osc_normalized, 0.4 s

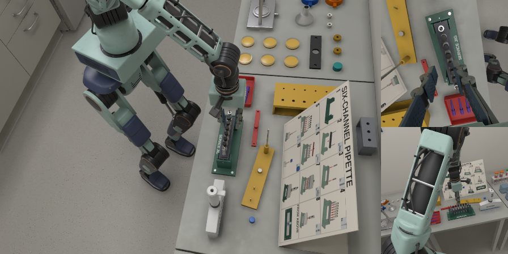R 489 -53 155, 1 0 -100, -93 -38 -1, 32. Base. Camera 808 -535 1079, -38 37 -85, 83 55 -13

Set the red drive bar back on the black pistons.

[0.133, 0.434, -0.220, 0.000, 0.000, 0.000, 0.53, 0.000, 0.000, 0.000]
